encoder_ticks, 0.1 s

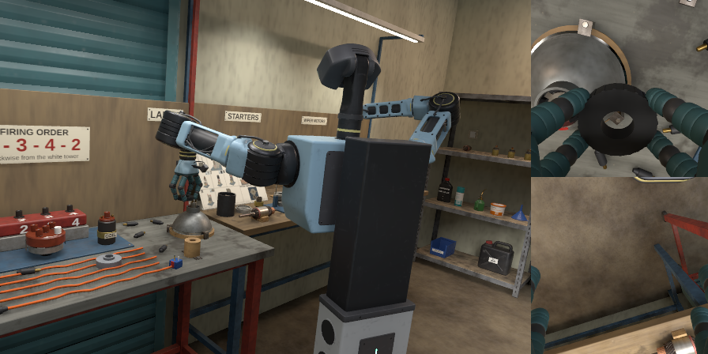R joints -14 131 28 117 -51 80 128, 394 -264 283, 0 0 -100, 0 100 0, 112, tips 19 -66 131, 19 66 131, -19 66 131, -19 -66 131. L joints 107 43 -115 73 -74 83 149, 564 297 155, -2 1 -100, -55 84 1, 39, tips 19 26 130, 19 -29 131, -19 -31 131, -19 28 131. Torso joints 722. Base. Camera -813 641 507, 89 -42 -18, -41 -91 9
1892,3537,2361,3378,1471,2959,3510,112,19,-66,131,19,66,131,-19,66,131,-19,-66,131,3267,2537,741,2877,1206,2987,3747,39,19,26,130,19,-29,131,-19,-31,131,-19,28,131,722,0,0,2048

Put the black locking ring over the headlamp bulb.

1893,3536,2361,3378,1472,2959,3510,112,19,-66,131,19,66,131,-19,66,131,-19,-66,131,3227,2394,762,2695,1235,2995,3824,24,18,4,123,19,4,118,-19,6,116,-19,-6,117,722,0,0,2048
